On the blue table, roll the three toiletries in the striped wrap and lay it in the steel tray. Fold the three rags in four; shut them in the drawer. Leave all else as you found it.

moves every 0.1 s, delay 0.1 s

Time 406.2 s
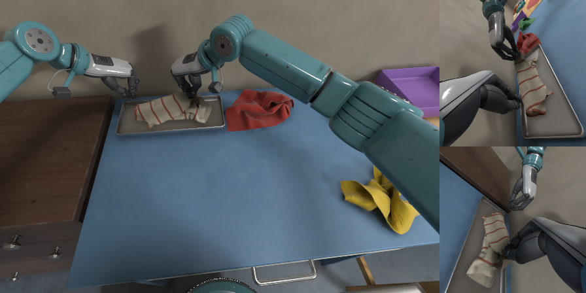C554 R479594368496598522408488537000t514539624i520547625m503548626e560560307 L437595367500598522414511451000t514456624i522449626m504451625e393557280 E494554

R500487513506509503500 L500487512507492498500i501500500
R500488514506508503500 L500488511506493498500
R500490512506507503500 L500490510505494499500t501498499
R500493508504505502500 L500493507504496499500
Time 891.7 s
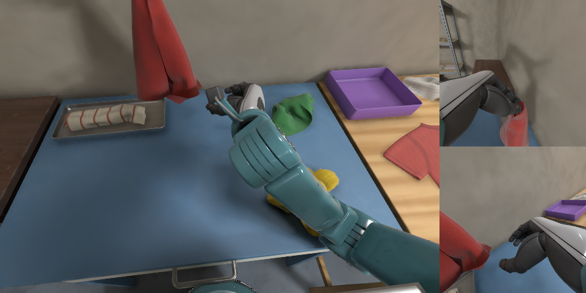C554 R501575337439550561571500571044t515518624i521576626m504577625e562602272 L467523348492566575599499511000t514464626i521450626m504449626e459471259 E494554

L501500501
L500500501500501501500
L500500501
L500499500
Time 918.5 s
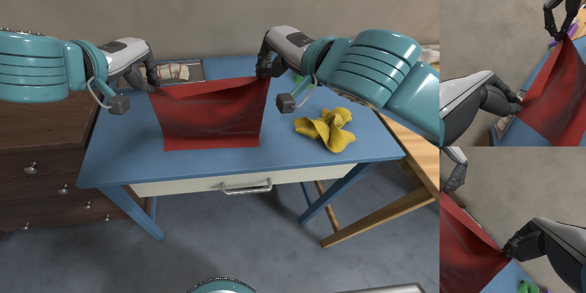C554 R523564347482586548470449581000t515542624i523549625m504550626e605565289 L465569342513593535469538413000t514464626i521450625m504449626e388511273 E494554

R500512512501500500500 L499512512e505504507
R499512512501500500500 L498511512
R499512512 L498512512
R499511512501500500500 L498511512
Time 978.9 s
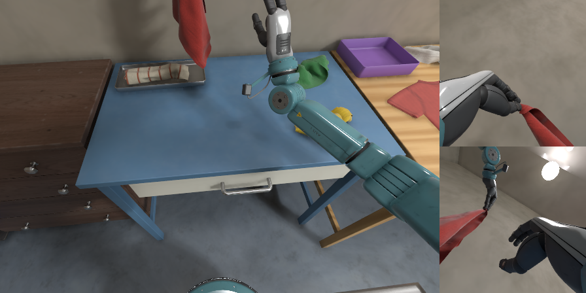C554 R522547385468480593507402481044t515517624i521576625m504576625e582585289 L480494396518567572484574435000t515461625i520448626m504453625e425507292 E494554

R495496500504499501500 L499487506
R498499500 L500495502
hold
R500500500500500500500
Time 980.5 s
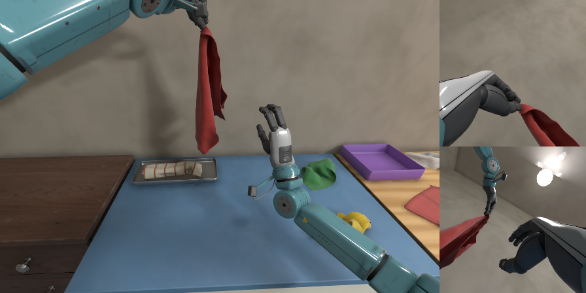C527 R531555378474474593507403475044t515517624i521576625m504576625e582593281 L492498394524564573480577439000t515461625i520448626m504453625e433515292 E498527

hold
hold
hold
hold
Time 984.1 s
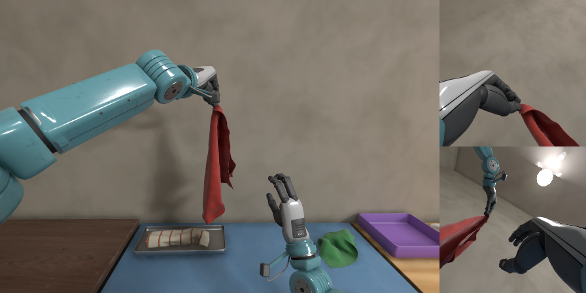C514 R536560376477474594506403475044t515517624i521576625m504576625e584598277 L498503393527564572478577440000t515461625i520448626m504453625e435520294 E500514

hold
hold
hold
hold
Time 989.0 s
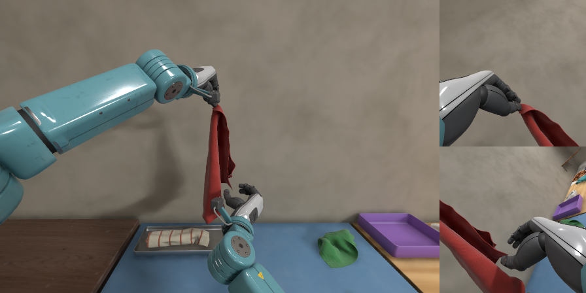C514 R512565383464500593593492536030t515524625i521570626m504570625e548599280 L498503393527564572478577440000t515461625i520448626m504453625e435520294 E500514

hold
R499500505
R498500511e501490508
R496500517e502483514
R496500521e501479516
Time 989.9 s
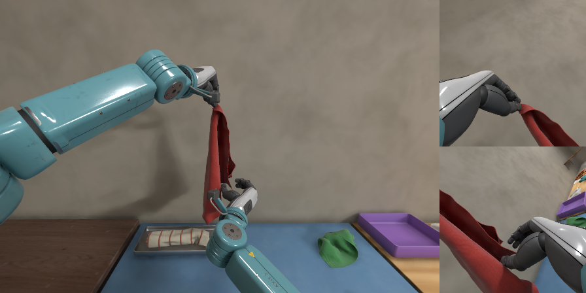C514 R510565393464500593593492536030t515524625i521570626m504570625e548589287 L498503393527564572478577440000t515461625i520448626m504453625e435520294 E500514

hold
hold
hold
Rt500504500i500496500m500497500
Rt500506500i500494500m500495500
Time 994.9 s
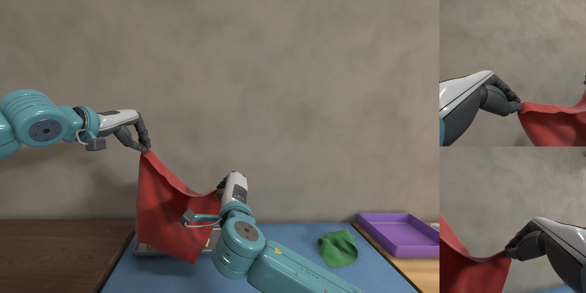C514 R501559373469546583546430555000t513540625i520550626m504549625e568581292 L453531375525579556468561428000t515461625i520448626m504453625e390532279 E500514

R494498489501493485500 L485511490498501501500
R494498490501493485500e508496501 L485512490498501501500
R493498490501494485500e507495501 L486512490497501501500
R494498490502494484500e508491502 L486513490497501501500
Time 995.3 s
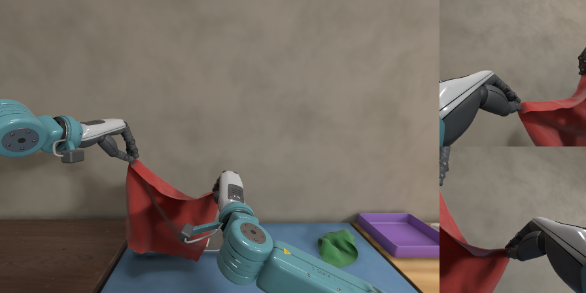C514 R499559369472551581524422558000t513540625i520550626m504549625e572578293 L446536370524581553466559426000t515461625i520448626m504453625e384535274 E500514

R494497490502494484500e509488502 L485512490497501501500
R494498490501493485500e508488503 L485512490497501501500
R493498489501493485500e508487503 L485512489497500501500
R494499485499494486500e506487503 L486513486497500502500
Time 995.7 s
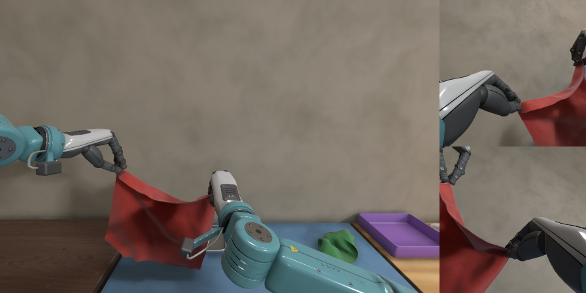C514 R496558365477555580500418557000t512540625i520550625m504550625e575574294 L440541366524584550465555424000t515461625i520448626m504453625e380537269 E500514

R495499481497496489500e504488502 L488513481497501502500
R495500473493497492500e501490502 L491515473496501502500
R495501467490499495500e497492503 L494516467496500502500
R496502464488500497500e493493503 L495516463496500502500
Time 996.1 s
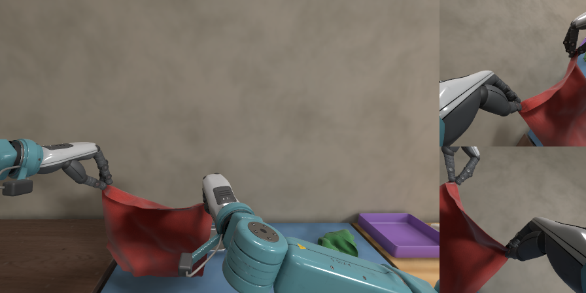C514 R494558355481564575484423562000t512541625i520550625m504550625e577569295 L435548356522586545463550422000t515461625i520448626m504453625e374540262 E500514

R496502463488500497500e491493504 L495516462495500502500
R496501463488500497500e490489504 L495516462495500502500
R496502463488500497500e488487505 L496517462495500502500
R496501463488500497500e484488504 L495516462495500502500
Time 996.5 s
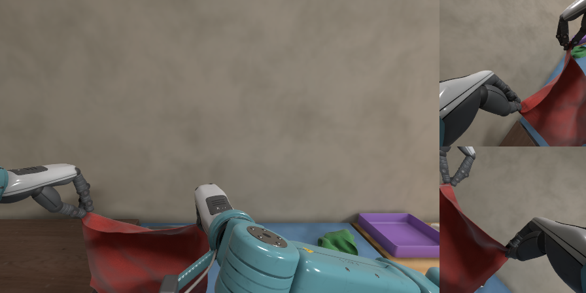C514 R492560339484576563481435574000t512541625i520550626m504550625e574566296 L433555340519590540461544419000t515461625i520448626m504453625e369543250 E500514

R497503464488500496500e484486504 L495516464495500502500
R497501471490500497500e489480504 L496512470496501502500
R498501479493500498500e494480503 L498509478497501501500
R499501490496501499500e497488502 L499505489
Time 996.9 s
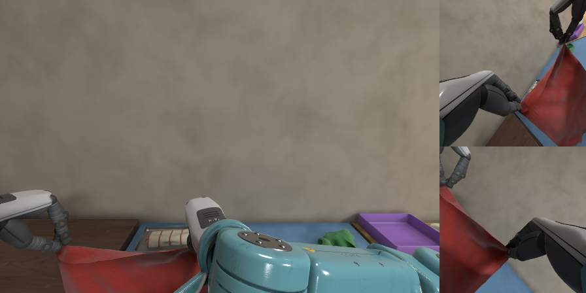C514 R491561325487585550479448583000t512541625i520550626m504550626e569560298 L431561326516592535460539417000t515461625i520448626m504453625e365546239 E500514

L500502497499500500500
hold
R500500500
hold
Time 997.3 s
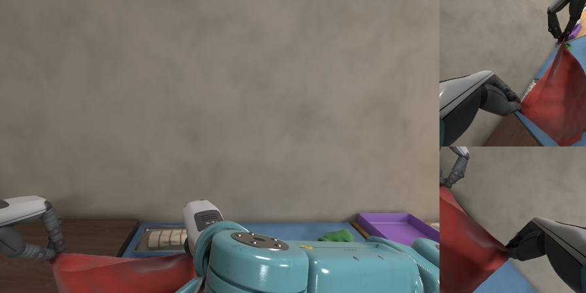C514 R491561323488587549479450584000t512541625i520550626m504550626e568556298 L431562324516593534460538416000t515461625i520448626m504453625e365547237 E500514

hold
L500500500
hold
hold
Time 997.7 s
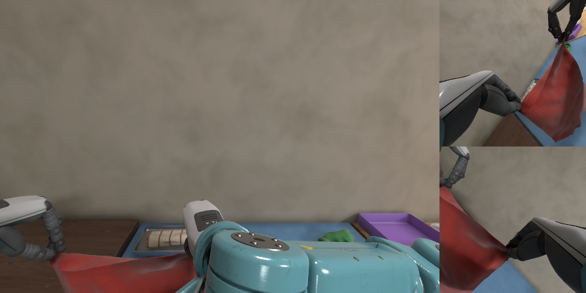C514 R491561323488587549479450584000t512541625i520550626m504550626e568557298 L431561324516593534460538416000t515461625i520448626m504453625e365547237 E500514

hold
E502504
E512524
E527555
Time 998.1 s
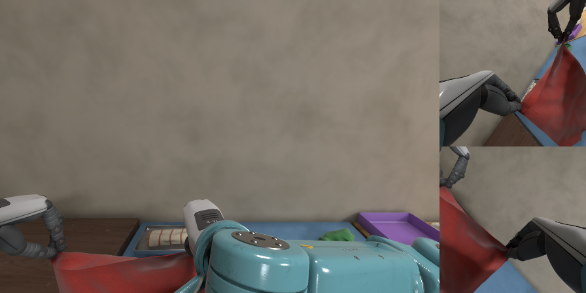C515 R491561323489587549480450584000t512541625i520550626m504550626e568556298 L431561324516593534460538417000t515461625i520448626m504453625e365546238 E500515

E543586
E552604
E552604
E541583
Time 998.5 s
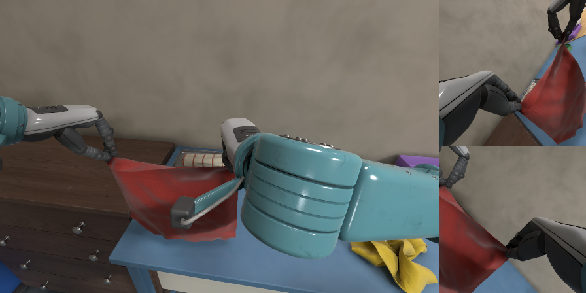C535 R508553324497587550495450586000t512541625i520550626m504550626e580548287 L449553336522593531446538425000t515461625i520448626m504453625e369538263 E511535

E525550
hold
hold
hold
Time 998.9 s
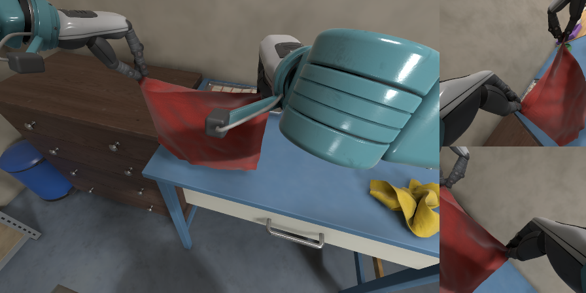C548 R519548325503587550504450587000t512541625i520550626m504550626e586544280 L462549344525593528437538432000t515461625i520448626m504453625e373534280 E517548

hold
hold
hold
hold
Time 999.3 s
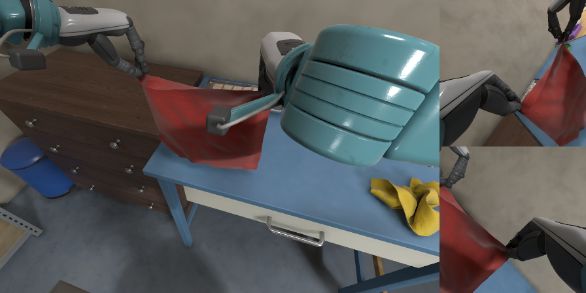C548 R519548325503587550505450586000t512541625i520550626m504550626e586544280 L462549344525593528437538432000t515461625i520448626m504453625e374534280 E517549

hold
hold
hold
hold
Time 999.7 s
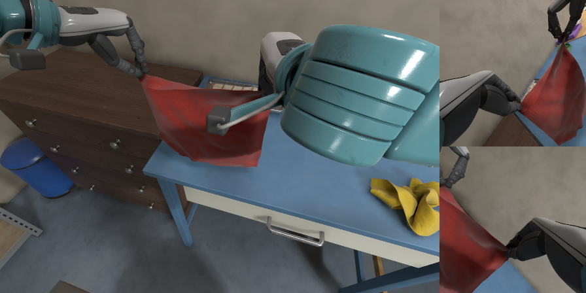C548 R519548325503587550505450586000t512541625i520550626m504550626e586544280 L462549344525593528437538432000t515461625i520448626m504453625e374534280 E517549

hold
hold
hold
hold
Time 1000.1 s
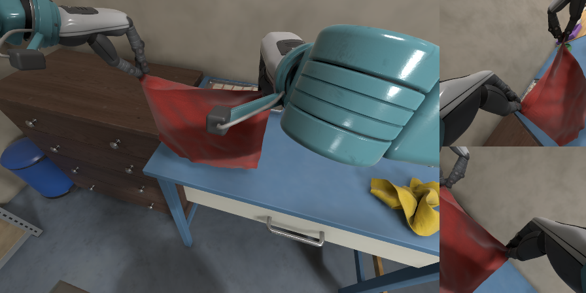C548 R519548325503587550505450586000t512541625i520550626m504550626e586544280 L462549344525593528437538432000t515461625i520448626m504453625e374534280 E517549

hold
R500505499e502499499 L499505498
R499511497e504499498 L499511497
R498518495500499500500e506500497 L499517496
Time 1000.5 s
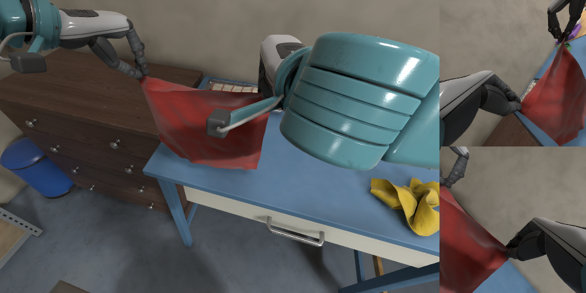C548 R519550325503587550505450587000t512541625i520550626m504550626e586544280 L462550343525593528437538432000t515461625i520448626m504453625e373534280 E517549

R499523496e506505497 L499522496
R501525501e505511497 L500524500
R502524507e505513496 L502522506
R504521512e506512495 L503521512
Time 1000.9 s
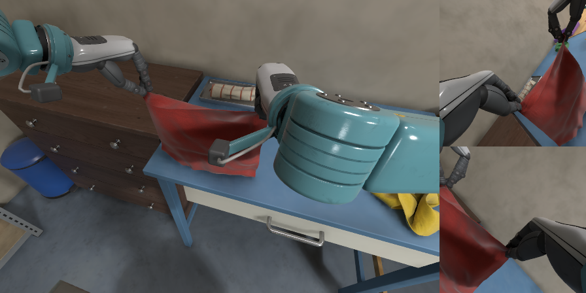C548 R519559324503587550504450586000t512541625i520550626m504550626e588546278 L462559343525593528437538432000t515461625i520448626m504453625e372536277 E517549

R506520516e507511495 L505520516
R506519519499500500500e506509496 L506519519
R506519519 L506519519501501500500
R506517519e504514495 L506518519
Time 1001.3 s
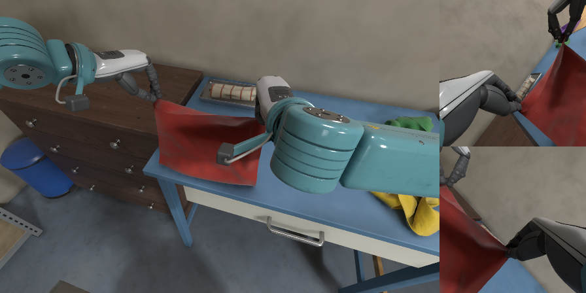C548 R521568331503587549504451587000t512541625i520550626m504550626e591550276 L464567350526593528437538432000t515461625i520448626m504453625e374536281 E517549

R506517519 L506518519501500499500
R506518520499500500500 L506517519
R506518519 L505517519501500499500
R506518519 L505518519
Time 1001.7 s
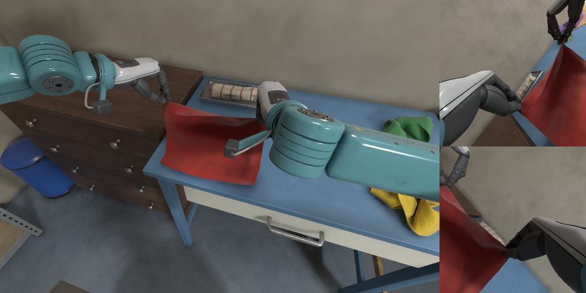C548 R524575340503588548504452587000t512541625i520550626m504550626e592555275 L467575358527592529437539433000t515461625i520448626m504453625e378537287 E517549

R506518519 L506519519501500499500
R507518519499500501500 L506518519
R506518519 L506518519501499499500
R506518519 L506518519
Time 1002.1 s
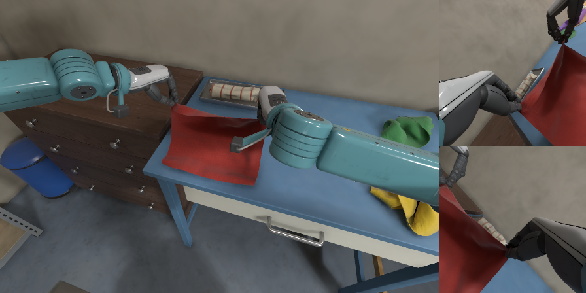C548 R527583348502588547504453588000t512541625i520550626m504550626e592559274 L469583366528591529438540433000t515461625i520448626m504453625e382539293 E517549

R505517518e498503500 L505517518
R504517513499500500500 L504516513501500500500
R502516506498500500500 L502516506
R498514495497500500500 L498514495500500501500
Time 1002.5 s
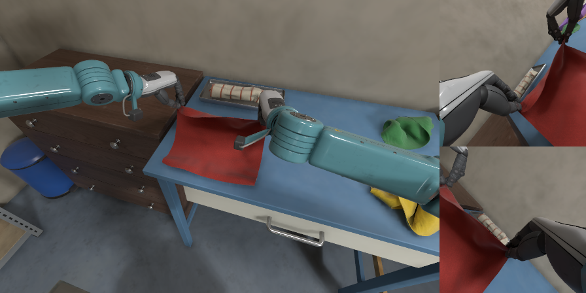C548 R529590354502589546505454589000t512541625i520550626m504550626e591561273 L472590373528591530438541433000t515461625i520448626m504453625e386542298 E517549

R495513485497500500500 L495513485498500502500
R493512479497500500500 L493513479498500502500
R493513478496500500500 L493513478498500502500e490499489
R493515479494500500500 L493515478497500502500
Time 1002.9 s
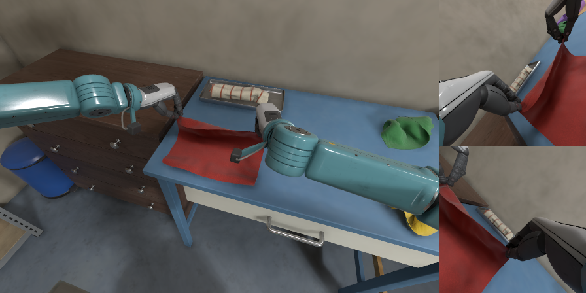C548 R527596348502591542504458590000t512541625i520550626m504550626e591564272 L469596366526592529437539433000t515461625i520448626m504453625e385544296 E517549

R494515481494500500500e500504498 L495515480496500503500
R495512485495500500500e499502499 L495513484497500503500
R497509489496500500500 L497509489498500502500
R498506494 L498505494
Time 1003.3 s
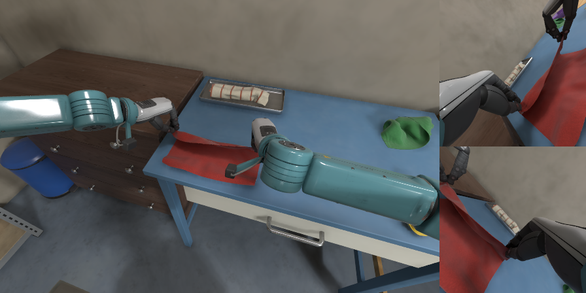C548 R524602340502594535505465593000t512541625i520550626m504550626e590567272 L467602359522594525436534431000t515461625i520448626m504453625e382544293 E517549

L499502498
hold
hold
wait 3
R499502496501500500500 L500503499498498501500
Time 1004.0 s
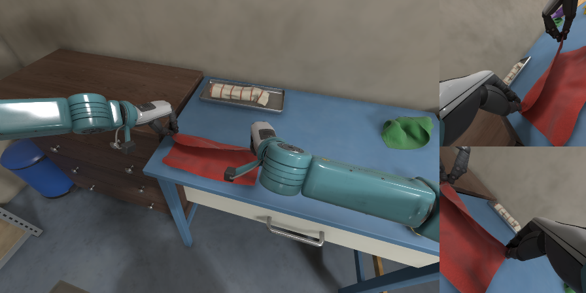C548 R524603339502594534504466594000t512541625i520550626m504550626e590567271 L466603358522595524436533431000t515461625i520448626m504453625e381544292 E517549

R497506492502501500500 L499506497497496502500
R496510487504502500500 L499510495496494503500
R495512483505503500500 L498512493494492505500
R495513482505503500500 L498514493493491505500
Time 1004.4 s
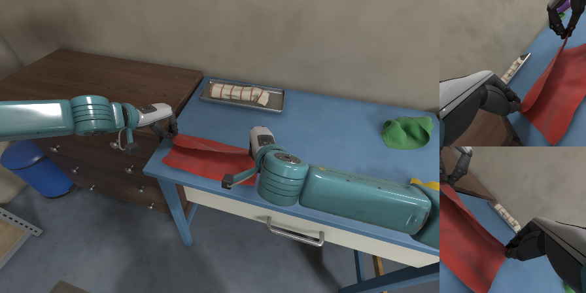C548 R523605336503593537506463593000t512541625i520550626m504550626e590570270 L466605356518596522439528426000t515461625i520448626m504453625e382545293 E517549

R495512483505503500500e496512495 L498514493493491505500
R496513484506502500500 L498513494494492505500
R496512486506502499500 L499512494494493504500
R497513488505502499500 L499512495494493504500
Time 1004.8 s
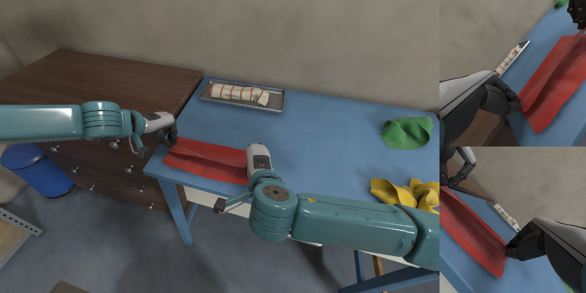C548 R521610329504589545509455589000t512541625i520550626m504550626e588576267 L465611353509599514447516417000t515461625i520448626m504453625e384547296 E517549

R497511490505502499500 L498511496494493503500
R498510492505502499500 L499509497495494503500
R498507493504501500500 L499506497496496502500
L500503498
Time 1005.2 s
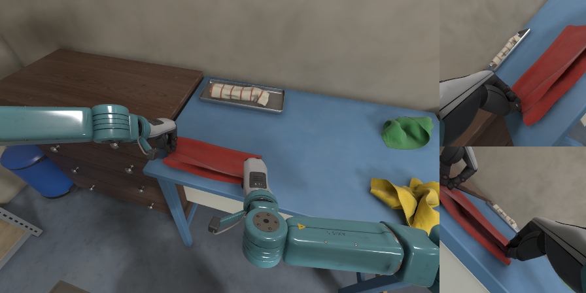C548 R520615325507586551511448585000t512541625i520550626m504550626e586581265 L464616351503600506455507411000t515460625i520448626m504453625e387548298 E517549

R500501499
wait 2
R500501499t504517494i500489496m501496498
R500501498t503506497i501500499m500503499 L499501501
R500501497t503493499i501510500m500511500
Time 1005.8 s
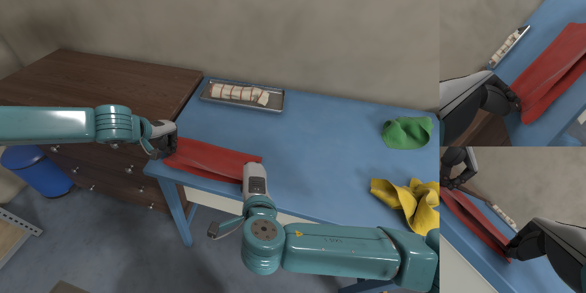C548 R520616324507585553511447584000t512541625i520550626m504550626e586582264 L464616351502600504456505410000t515460625i520448626m504453625e387548299 E517549

R499500496t502489499i500510499m500513500 L500502500499500501500
R499500496t502488500i500514499m500511500 L500502500
R499500496t501493500i500510500m500505500 L500502501
R499500496i500505500e499498502 L499502500
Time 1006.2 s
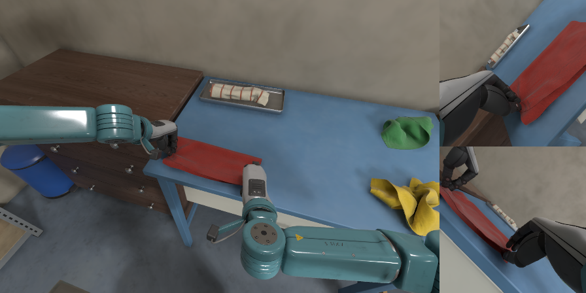C548 R519616323507585553511447584015t515532624i521560625m504563625e586583264 L464617351502600504456504410000t515460625i520448626m504453625e388548299 E517549

R499500496500501499500 L499502500
R499500496i500499500
R499500495
R500499496 L500501500
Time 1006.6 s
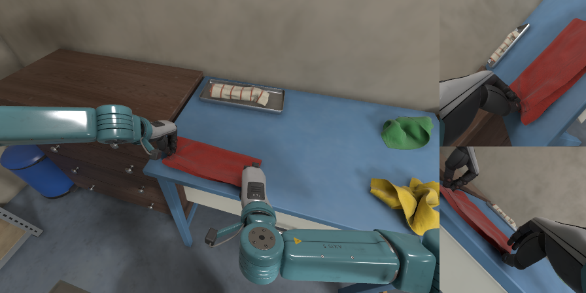C548 R519616321508585553512447584020t516529624i521565625m504564625e585582264 L464617351502600504456504410000t515460625i520448626m504456623e388548299 E517549

R500499497
hold
L500501500
hold
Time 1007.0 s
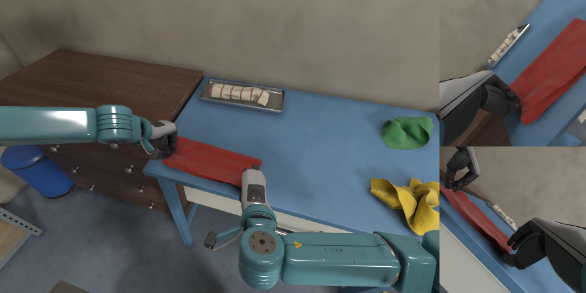C548 R519616320508585553512447584020t516529624i521564625m504564625e585583264 L464618351502600504456504410000t515460625i520448626m504457623e388548299 E517549

hold
L500501499t501486495i500510496m500498500
L499501498t500499498i501498499m500490501
L499501498t500513500i500485501m499479503
L499501497t500519500i500482500m500477502
L499501497i499483499m500481501
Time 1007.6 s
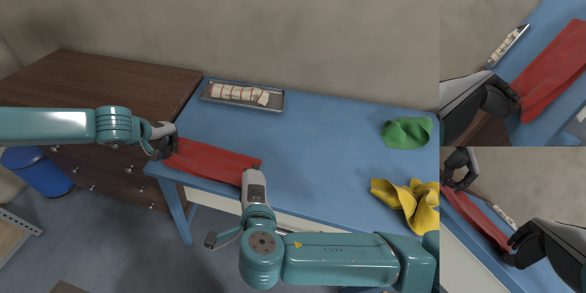C548 R519616320508585553512447584020t516529624i521564625m504564625e585583264 L463618350502600504456504410008t515465624i521440626m504442625e387548299 E517549

L499501497t500512500i500488498m500491500
L499501497t500509500i500496499
L499501497i500501500
L499501497t500505501
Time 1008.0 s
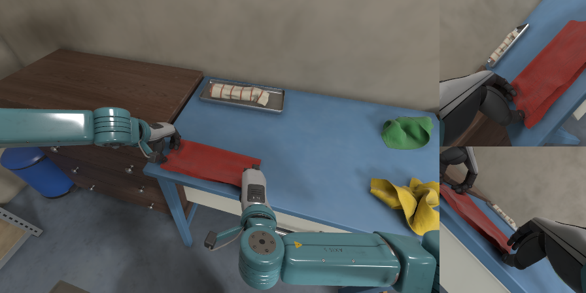C548 R519616320508585553512447584020t516529624i521564625m504564625e585583264 L463618349502600504456504410035t515478624i521426625m504429625e387548298 E517549

L500501497t500497500i500499500m500501499
L499501497t500489499i500502500m500503499
L499501497t501484498i500506499m500505499
L499501498t501486497
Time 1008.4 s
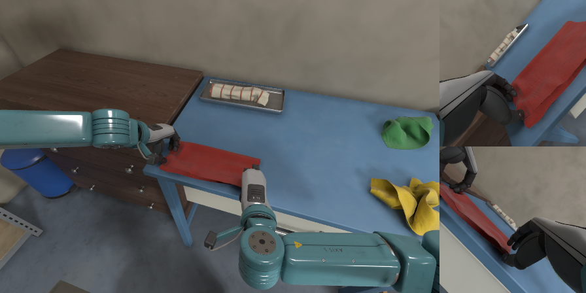C548 R519616320508585553512447584020t516529624i521564625m504564625e585583264 L462618348501600503456504410028t515473623i521429625m504431625e386548297 E517549

Lt501493498m500503499
Lt499512502i500497501m500496501
Li500496501m500495501
hold
